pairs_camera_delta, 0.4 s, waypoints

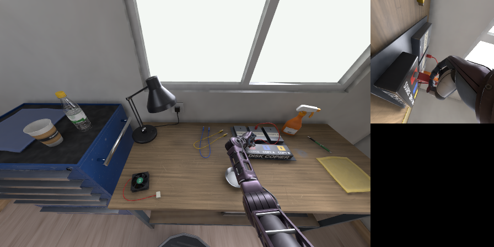R 395 108 706, 88 40 26, 15 -75 64, 0, tips 13 31 90, 17 43 91, 5 38 53, -9 36 47, -18 35 43. Base. Head 11 42. Camera 639, 0 -74 -67

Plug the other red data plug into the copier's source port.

position x=-1 y=-9 z=-8 rotation rx=+0.0 ry=+0.0 rz=-0.1 thumb thumb_x=+2 thumb_y=+6 thumb_z=-2 index index_x=+0 index_y=-5 index_z=-2 middle middle_x=+0 middle_y=+0 middle_z=+1 ring ring_x=+0 ring_y=+0 ring_z=+0 little little_x=+0 little_y=+0 little_z=+0 | base forward=+0 left=+0 turn_left=+0.0
